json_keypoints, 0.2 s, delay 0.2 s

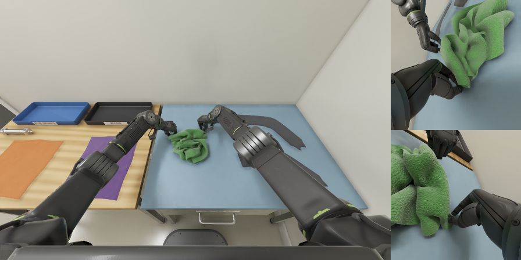R 663 -41 201, 0 0 -100, 63 78 0, 0, tips 13 29 105, 14 44 106, 6 37 54, -8 34 49, -18 33 44. L 621 135 199, 17 4 -98, -26 97 0, 0, tips 14 -32 103, 14 -46 104, 5 -38 53, -9 -36 47, -18 -35 43. Base. Head 0 50. Camera 130 1 832, 64 0 -77, 0 -100 0
{"right": {"points": [663.5, -40.6, 320.9, 657.1, -48.6, 200.9, 669.6, -33.0, 200.8], "thumb": [12.6, 29.2, 105.2], "index": [13.8, 43.5, 105.6], "middle": [5.7, 37.2, 54.5], "ring": [-8.2, 34.3, 48.8], "little": [-17.9, 33.4, 44.0]}, "left": {"points": [600.8, 130.1, 317.2, 618.3, 145.0, 199.0, 623.5, 125.7, 199.0], "thumb": [13.5, -31.7, 103.2], "index": [14.1, -46.1, 103.5], "middle": [5.3, -38.0, 52.9], "ring": [-8.8, -35.9, 46.8], "little": [-18.4, -35.2, 42.7]}, "base": [0.0, 0.0, 0.000], "head": [0.001, 0.874]}

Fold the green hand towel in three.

{"right": {"points": [665.7, -40.8, 334.9, 659.1, -48.8, 215.0, 671.7, -33.1, 214.9], "thumb": [14.6, 47.9, 98.2], "index": [17.2, 27.5, 98.8], "middle": [5.7, 38.2, 52.1], "ring": [-8.2, 36.3, 46.7], "little": [-18.1, 35.2, 42.3]}, "left": {"points": [601.6, 130.6, 331.9, 618.9, 145.6, 213.6, 624.1, 126.3, 213.7], "thumb": [14.0, -42.7, 99.2], "index": [15.7, -36.2, 99.6], "middle": [5.2, -38.0, 52.9], "ring": [-9.0, -36.1, 46.5], "little": [-18.1, -35.2, 42.6]}, "base": [0.2, 0.0, 0.000]}
